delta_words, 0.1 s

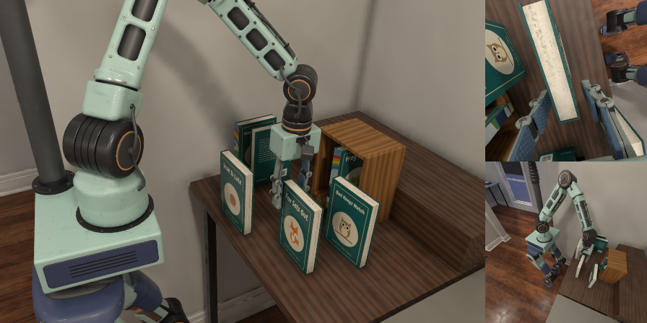R 121 601 822, -1 100 0, -90 -1 -44, 52. Base. Camera 752, 1 53 85, 100 -2 0

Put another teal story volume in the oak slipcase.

R down 16 tipaway 0 B500500500
